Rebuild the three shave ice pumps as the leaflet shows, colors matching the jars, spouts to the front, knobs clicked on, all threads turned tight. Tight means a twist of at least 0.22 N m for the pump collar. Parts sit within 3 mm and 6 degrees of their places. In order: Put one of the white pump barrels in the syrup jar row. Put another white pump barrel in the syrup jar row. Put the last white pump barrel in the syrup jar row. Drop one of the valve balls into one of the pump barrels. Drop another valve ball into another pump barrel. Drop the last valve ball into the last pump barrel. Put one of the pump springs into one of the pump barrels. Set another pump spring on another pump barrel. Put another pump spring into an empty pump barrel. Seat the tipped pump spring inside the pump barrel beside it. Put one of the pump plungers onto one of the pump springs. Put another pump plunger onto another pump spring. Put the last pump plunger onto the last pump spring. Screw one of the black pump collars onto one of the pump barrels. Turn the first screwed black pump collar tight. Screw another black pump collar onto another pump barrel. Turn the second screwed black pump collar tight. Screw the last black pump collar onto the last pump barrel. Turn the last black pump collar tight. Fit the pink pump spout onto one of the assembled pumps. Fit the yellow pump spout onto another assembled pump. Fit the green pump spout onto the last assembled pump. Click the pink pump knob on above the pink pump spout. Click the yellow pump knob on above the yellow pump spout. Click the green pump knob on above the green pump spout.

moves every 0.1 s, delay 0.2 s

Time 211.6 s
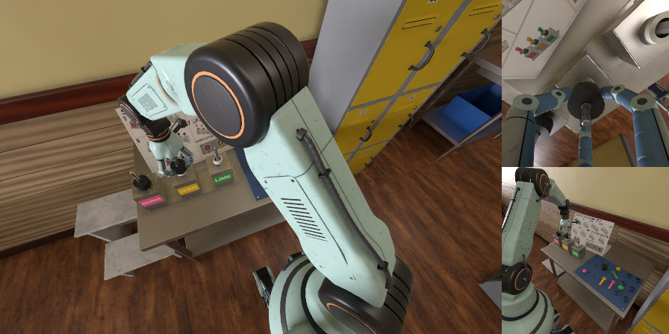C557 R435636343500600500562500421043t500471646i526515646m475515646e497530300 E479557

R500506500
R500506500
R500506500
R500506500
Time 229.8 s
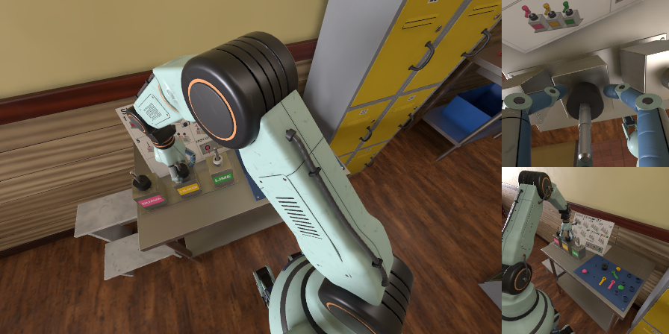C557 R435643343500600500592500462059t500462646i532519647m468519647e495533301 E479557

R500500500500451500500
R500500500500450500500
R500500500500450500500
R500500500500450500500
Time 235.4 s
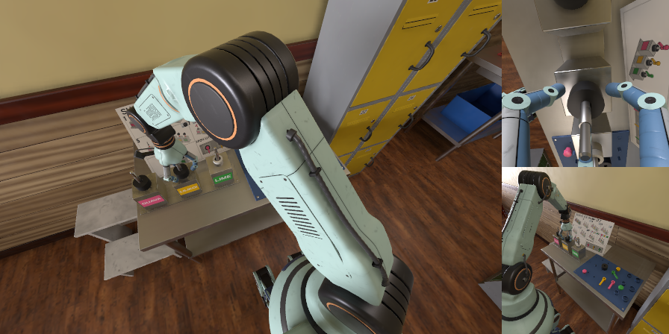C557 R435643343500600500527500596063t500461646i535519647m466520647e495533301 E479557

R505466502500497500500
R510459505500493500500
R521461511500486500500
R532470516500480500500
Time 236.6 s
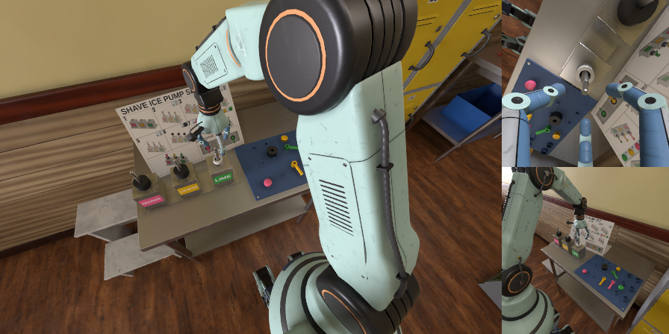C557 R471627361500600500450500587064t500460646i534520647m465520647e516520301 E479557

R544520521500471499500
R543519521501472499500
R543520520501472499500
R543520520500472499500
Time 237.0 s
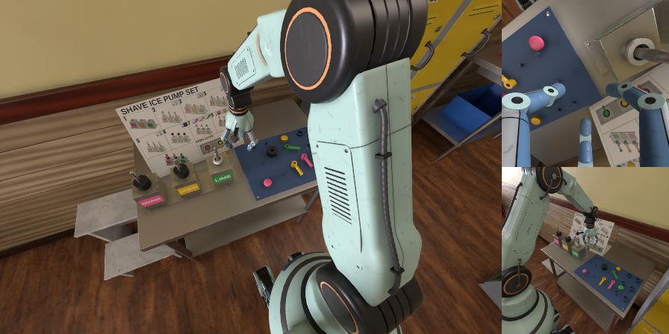C557 R490636371500600499418500557064t500460646i534520647m465520647e521522307 E479557

R542521520500472500500
R541523520500473500500
R538525519501475499500
R532525516501478499500
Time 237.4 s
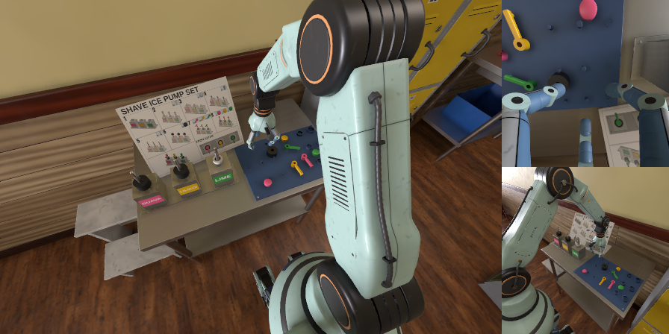C557 R507644378500600499403500524064t500460646i534520647m465520647e527526314 E479557

R521522510500486500500
R511518505500493500500
R504511502
hold
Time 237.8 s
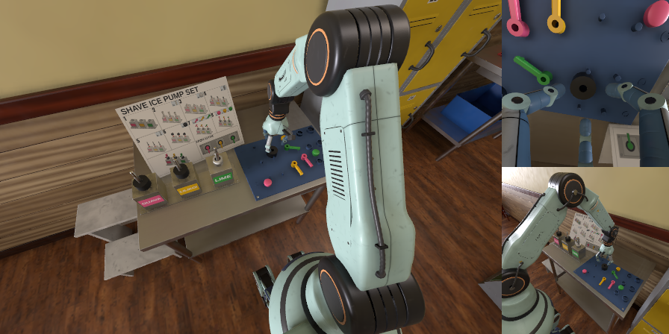C557 R521656385500600499400499492064t500460646i534520647m465520647e532533323 E479557

hold
hold
R500508501
R499517501
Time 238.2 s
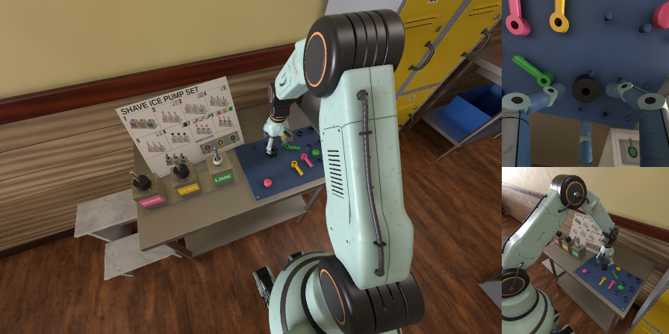C557 R521658386500600499400500491064t500460646i534520647m465520647e532534324 E479557

R499522501
R500521500t500504500i496497500m505497500
R500515500
R500509500t500504500i496497500
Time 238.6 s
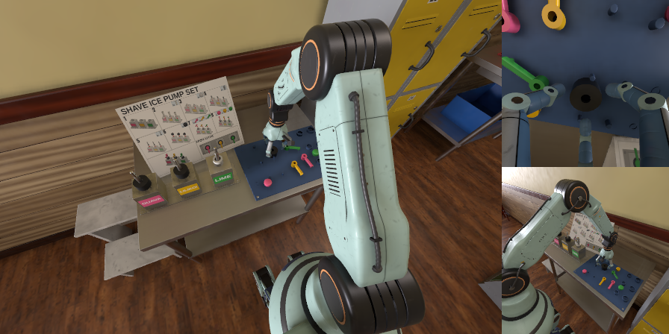C557 R521665386500600499400500491063t500461646i534520647m465520647e532538327 E479557

R500504500t500504500i496498500m505497500
R500502500t500504500i496498500m505497500
R500501500t500504500i496498500m505497500
Rt500504500i496498500m505497500
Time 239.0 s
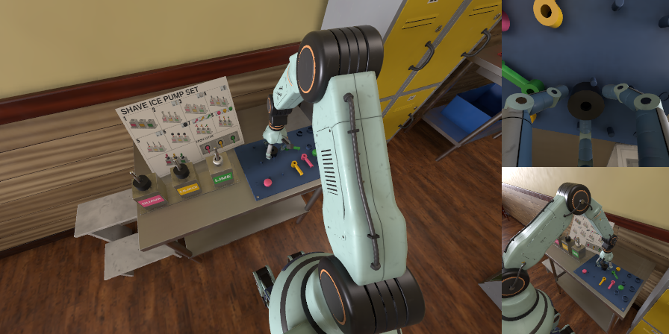C557 R521669386500600499400500491051t500466646i529517647m471517647e531541329 E479557

Rt500504500i499500500m501500500
Rt500501500i498499500m502499499
R500499500t500505498i492495497m509495496
R500491500t500510496i485491494m516490493
R498480499500498500500t500514495i481489492m520489491
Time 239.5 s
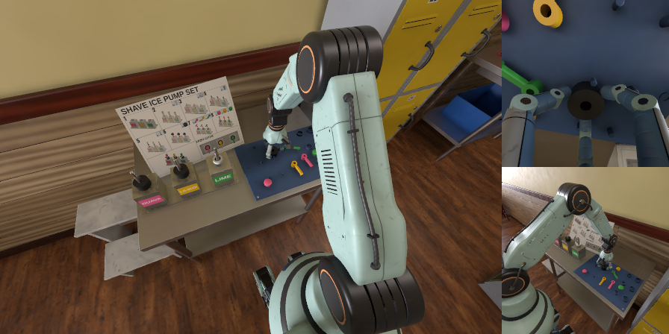C557 R521669386500600499400500491046t500469647i528516647m474515647e531541329 E479557

R489469494501489500500
R478463488500479500500m518490492
R470461483500471500500
R466462481500466500500
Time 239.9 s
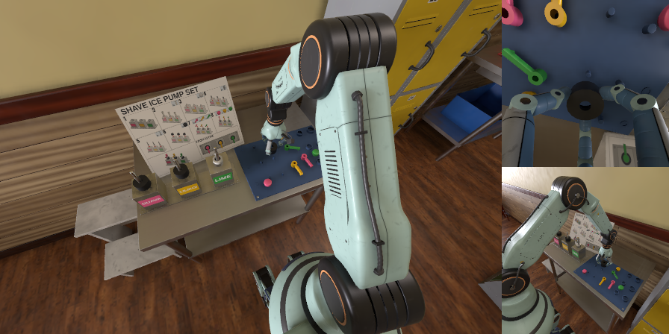C557 R518659384500600500402500479043t500470646i526515646m475514646e531536325 E479557

R463463480499463500500
R462465480499462500500
R461466480500462500500
R461467479500462500500
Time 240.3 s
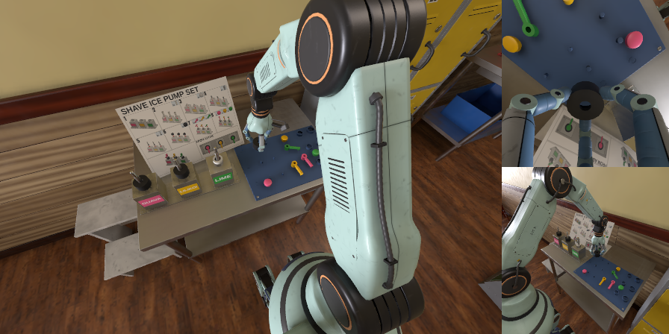C557 R503642376500600500426500433043t500470646i526515646m475514646e527525313 E479557

R462467479499462500500
R461467479499461500500
R461470480499461500500
R461474480499461500500
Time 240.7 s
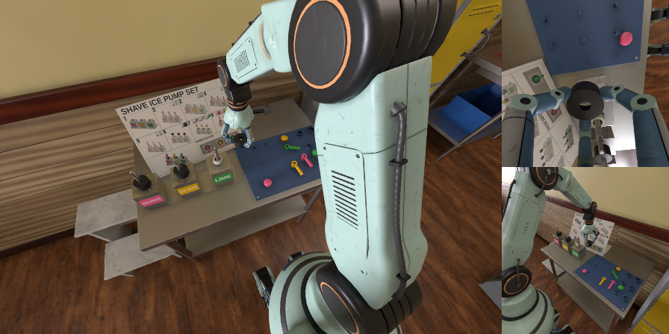C557 R486627367500600500476500403043t500470646i526515646m475514646e523519303 E479557

R463483480500464500500
R468495483500468501500
R481509490499481501500
R494519497
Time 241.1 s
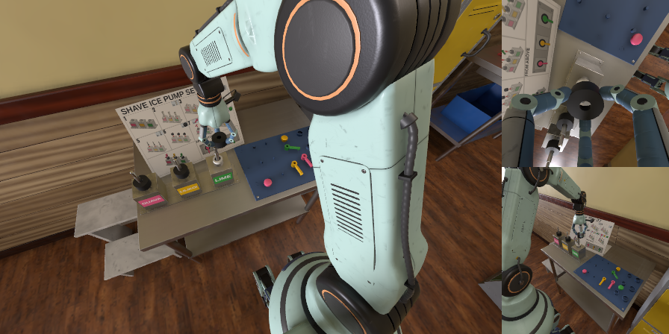C557 R469618358501600500532500405043t500470646i526515646m475514646e519517297 E479557

R500523500500499500500
R500523500
R500521500
R500518500
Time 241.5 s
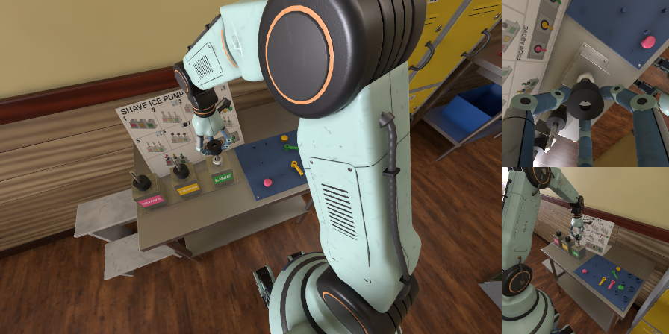C557 R466626356501600500543499410043t500470646i526515646m475514646e516519298 E479557

R500511500
hold
R500500500
hold
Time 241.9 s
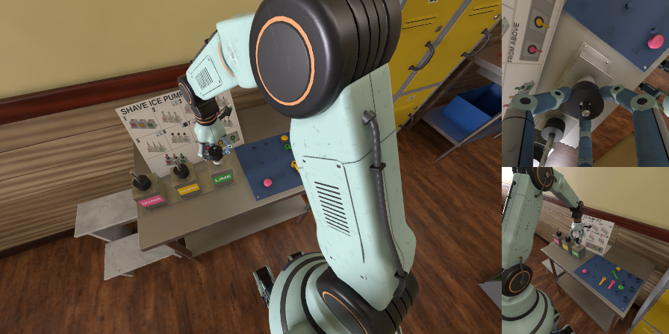C557 R466632356501600500542500409043t500470646i526515646m475514646e514521301 E479557

hold
R500502500
R501504499
R501506499
R500506500
R500506500
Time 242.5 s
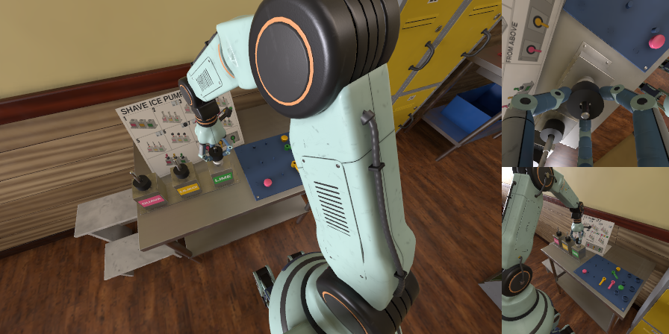C557 R466633356500600500542500409043t500470646i526515646m475514646e514521301 E479557

R500505499
R500505499
R500506500
R500506500
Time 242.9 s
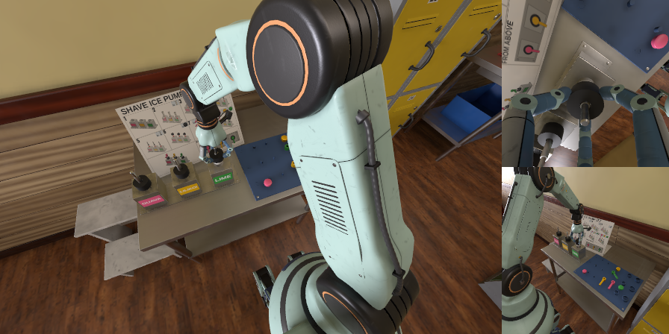C557 R466635356500600500542500409043t500470646i526515646m475514646e513522302 E479557

R500505500
R500505500
R500506500
R500506500t500514495i482491493m518491493
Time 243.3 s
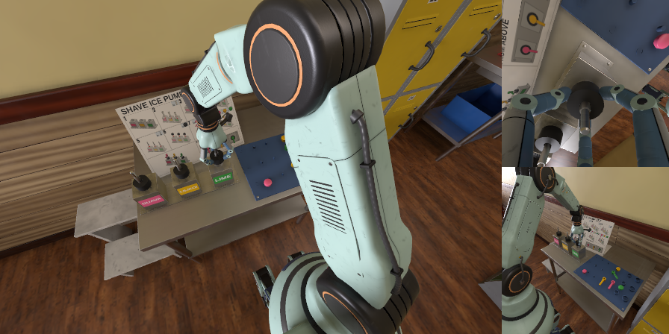C557 R466638356500600500542500409043t500470646i526515646m475514646e512523303 E479557

R500506500
R500505500
R500505500
R500500500
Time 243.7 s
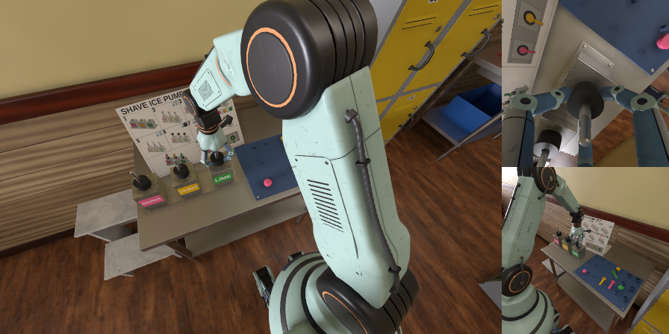C557 R466641356500600500542500409043t500470646i526515646m475514646e511524304 E479557

hold
hold
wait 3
R500500500500523500500
R500500500500546501500
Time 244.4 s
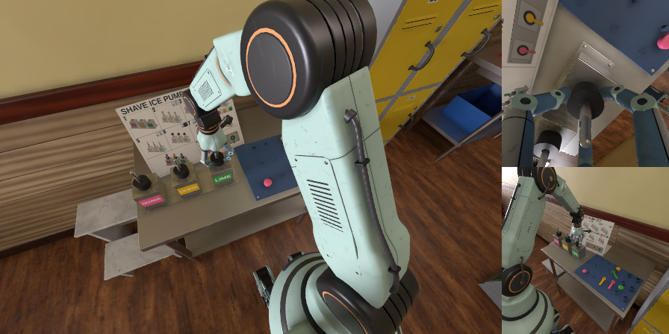C557 R466641356500600500542500409043t500471646i526515646m475514646e511524304 E479557

R500500500500554501500
R500500500500554500500
R500501500500554500500
R500500500500554500500
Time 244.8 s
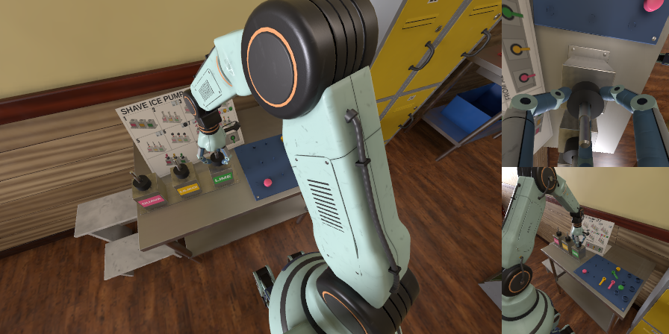C557 R466641356500600500489500401043t500471646i526515646m475514646e511524304 E479557

R500500500500555500500
R500501500500555500500
R500500500500555500500
R500500500500554500500
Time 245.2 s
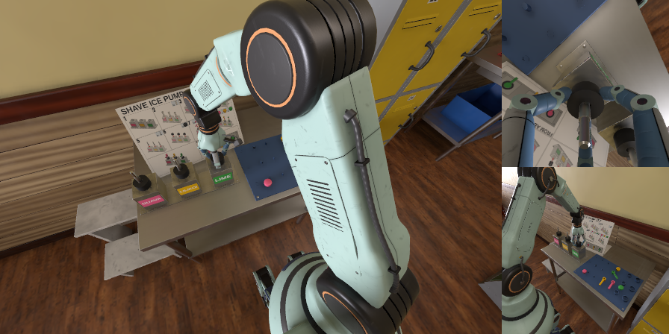C557 R466641356500600500420500440043t500471646i526515646m475514646e511524304 E479557

R500501500500554501500
R500500500500555501500
R500500500500555500500
R500501500500554500500
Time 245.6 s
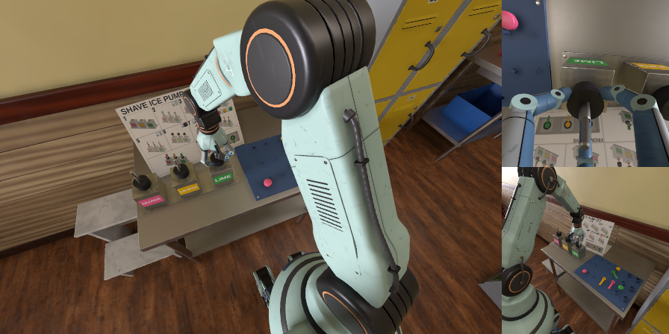C557 R466641356500600500402500518043t500471646i526515646m475514646e511524304 E479557

R500500500500554500500
R500500500500554500500
R500501500500555500500
R500500500500555501500
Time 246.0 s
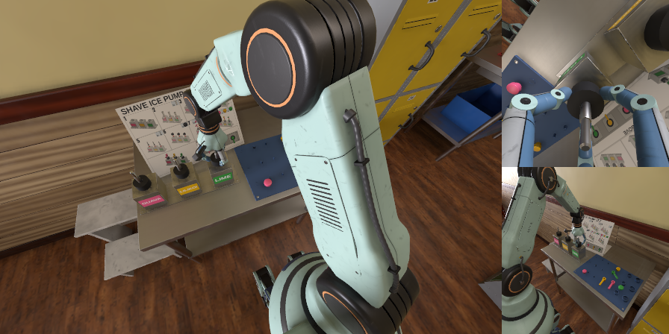C557 R466641356500600500447500585043t500471646i526515646m475515646e511524304 E479557

R500500500500555501500
R500501500500555500500
R500501500500554500500
R500500500500554500500
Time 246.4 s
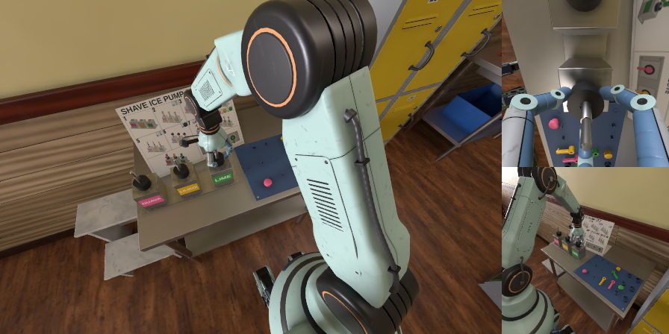C557 R466641356500600499527501596043t500471646i526515646m475515646e511524304 E479557

R500500500500554500500
R500501500500554500500
R500500500500555500500
R500500500500555500500t500510497i486493495m514492495
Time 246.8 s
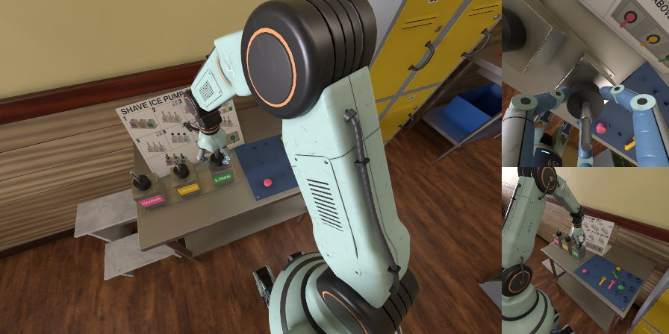C557 R466641356500600499589500546043t500471646i526515646m475515646e511524304 E479557

R500501500500555500500t500503499i495498499m505497499
R500501500500551500500t500499500i501501500m499501500
R500501500500532500500t500497500i503502500m497502500
Rt500495500i504503500m496503500
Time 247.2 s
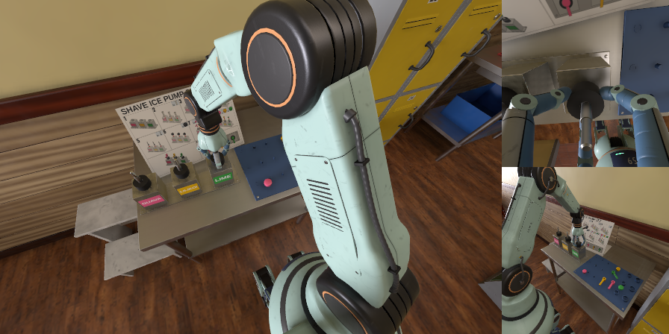C557 R466641356500600500594500466043t500470646i526515646m475515647e511524304 E479557

Rt500493500i505503500m493504500
Rt500495500m495503500
R500499500500496500500t500498500
R500499500500477500500m499500500
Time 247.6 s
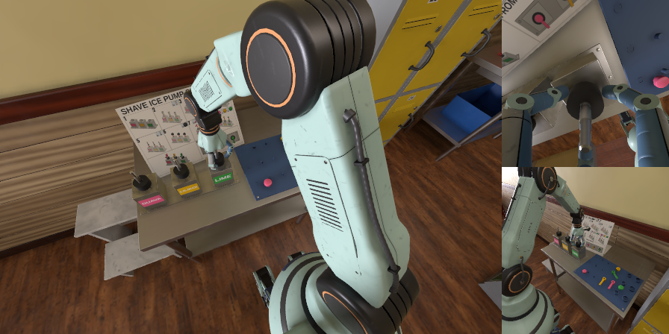C557 R466642356500600500581500441051t500466646i529517646m472517647e511524304 E479557

R500500501500457500500
R500500501500447500500
R500500500500446500500
R500500500500445500500
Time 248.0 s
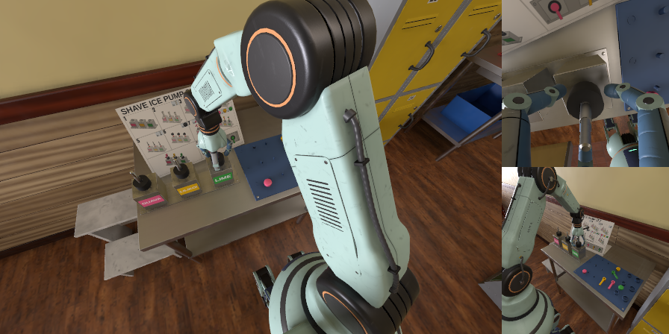C557 R466641356500600500596500471059t500462646i533519647m467519647e511524304 E479557

R500500500500445500500
R500500500500445500500
R500500500500445500500
R500500500500445500500
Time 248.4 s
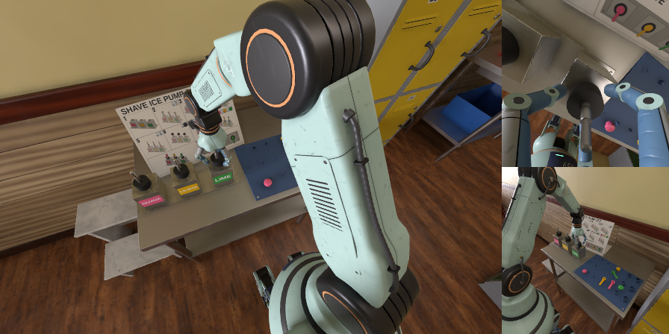C557 R466641356500600499586500550059t500462646i533519647m467519647e511525304 E479557

R500500500500445500500
R500500500500445500500
R500500500500445500500
R500500500500446500500
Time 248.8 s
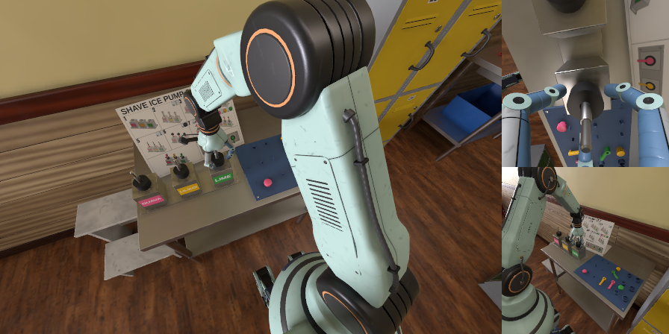C557 R466641356500600500520500598059t500462646i533519647m467519647e511525304 E479557

R500500500500445500500
R500500500500445500500
R500500500500445500500
R500500500500446500500
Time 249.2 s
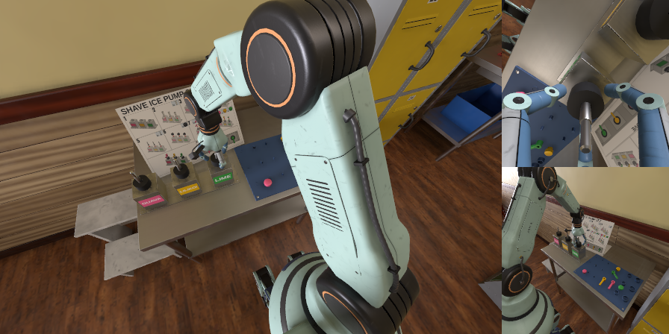C557 R466641356500600500441500581059t500462646i533519647m467519647e511524304 E479557

R500500500500446499500
R500500500500445499500
R499500500500445500500
R500500500500446500500
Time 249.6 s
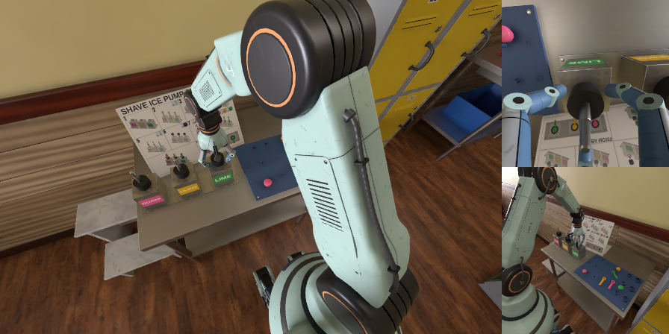C557 R466641356500600500401500512059t500462646i533519647m467519647e511525304 E479557

R500500500500446500500
R500500500500446500500
R500500500500445500500
R500500500500445500500
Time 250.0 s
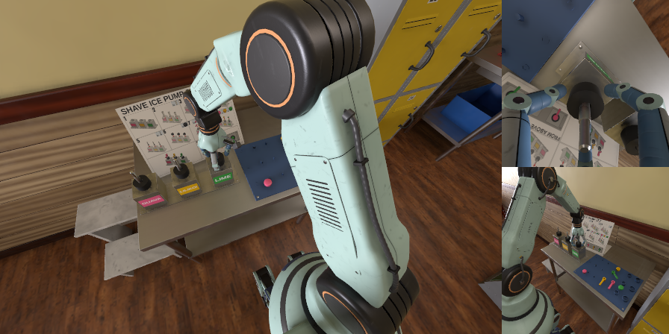C557 R466641356500600500425500434059t500462646i533519647m467519647e511525304 E479557

R500500500500445500500t500504501i496498500m505497500
R500500500500445500500
R500500500500449500500t500504500i496498500m505497500
R500500500500468500500t500506500i496498500m505497500
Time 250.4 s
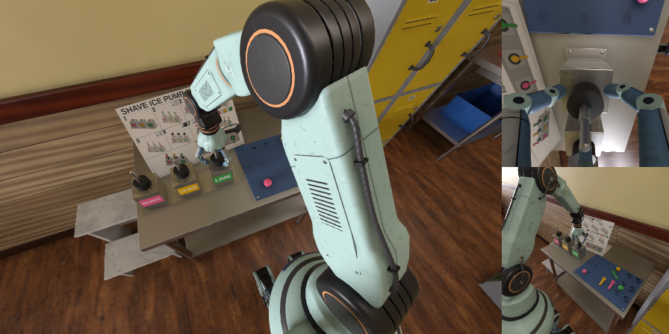C557 R466641356500600500498500400058t500463646i532519647m468518647e511525304 E479557

Rt500506500i496498500m505497500
Rt500505500i496498500m502499500
Rt500501499i500499500m502499499
R500500500500504500500t500506498i493496498m509495497
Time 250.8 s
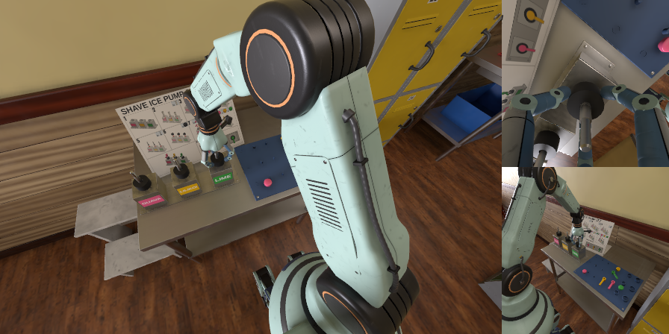C557 R466641356500600500545499411047t500469647i528516646m473515647e511525304 E479557

R500501500500523500500t500512496i486492495m516491494
R500500500500544500500t500516494i481490492m520488491
R501500500500553500500
R501500500500554500500
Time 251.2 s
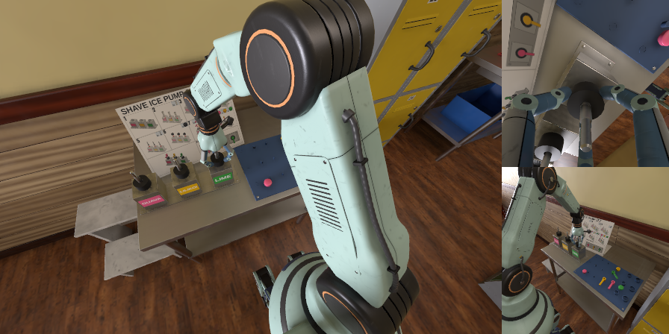C557 R466642356500600500532500405044t500470647i527515647m475515647e511525304 E479557

R500500500500554500500
R500500500500555500500
R500500500500555500500
R500500500500555500500
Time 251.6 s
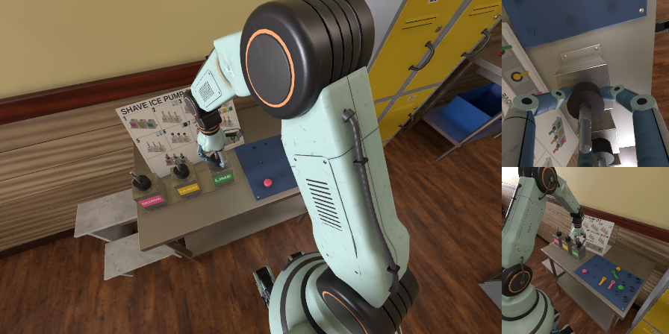C557 R466642356500600499453500412043t500471646i526515646m475515647e511525304 E479557

R500500499500555500500
R500500499500555500500
R500500500500554500500
R500500500500555500500
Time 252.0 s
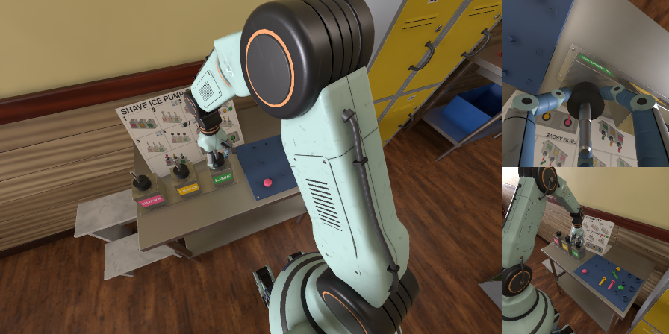C557 R466642356500600500403500476043t500471646i526515646m475515647e511525304 E479557

R500500500500555500500
R500500500500555500500
R500500500500555500500
R500500500500555500500
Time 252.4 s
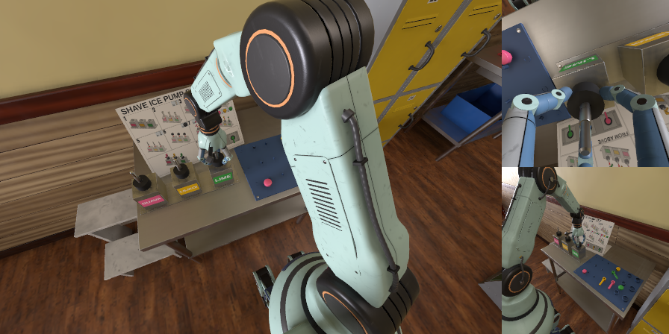C557 R466642356500600500417500555043t500471646i526515646m475515647e511525304 E479557

R500500500500555500500
R500500500500555500500
R500500500500554500500
R500500500501555500500
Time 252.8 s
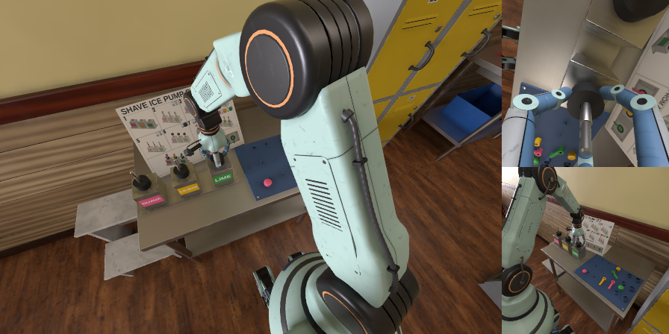C557 R466642356500600500485501599043t500471646i526515646m475515647e511525304 E479557

R500500500501555500500
R500500500500554501500m518488492
R500500501500555501500
R500500501500555500500
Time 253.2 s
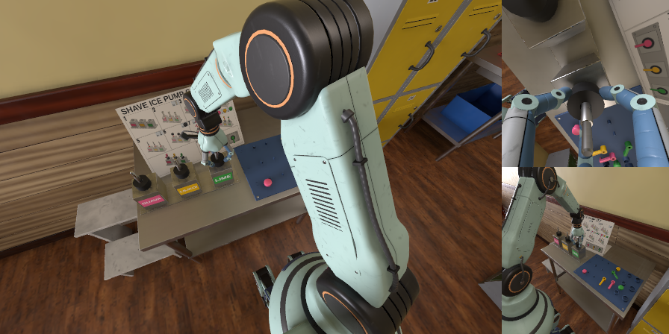C557 R466642356501600500562500578043t500471646i526515646m475515647e511525304 E479557

R500500500500555500500
R500500500500555500500t500511496i486494495m514491494
R500500500500555500500t500504499i495498499m505497499
R500500500500551500500t500499500i501500500m499500500
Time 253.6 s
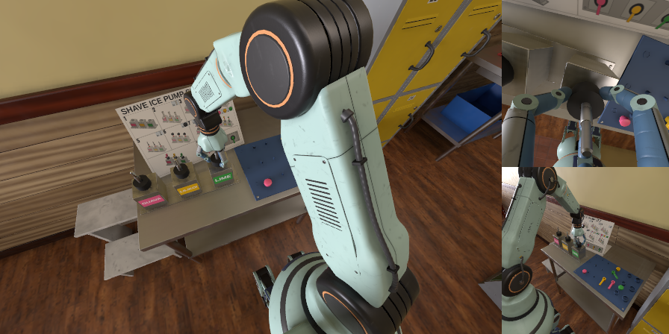C557 R466642356500600500600500506043t500471646i526515646m475514647e511525304 E479557

R500500500500531500500t500497500i503501500m497501500
R500500500500511500500t500495500i504502500m496502500
Rt500493500i506504500m493504500
Ri504503500m495503500
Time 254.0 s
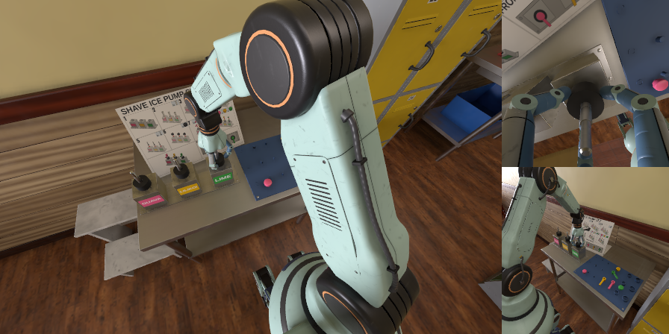C557 R466642356500600499581500442047t500469647i528515647m473515647e511525304 E479557

Rt500497500
R500500500500491500500m500501500
R500500500500470500500
R500500500500452500500
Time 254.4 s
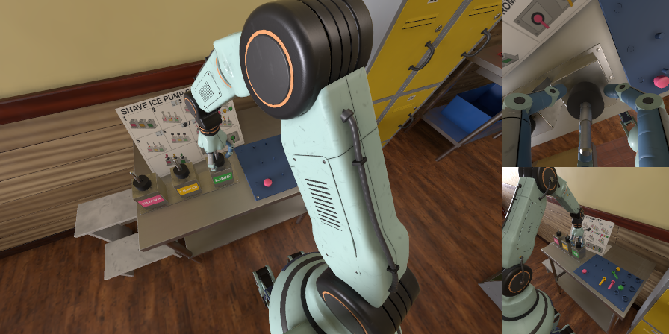C557 R466642356500600499580500440059t500462647i532519647m467518647e511525304 E479557

R500500500500446500500
R500500500500445500500
R500500500500445500500
R500500500500445500500
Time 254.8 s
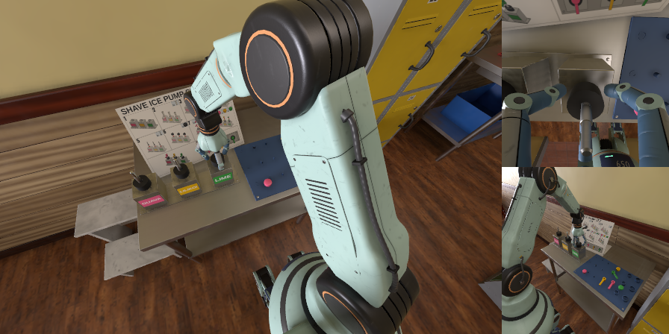C557 R466642356500600499600500497059t500462647i533519647m467519647e511525304 E479557

R500500500500445500500
R500500500500445500500
R500500500500445500500
R500500500500445500500
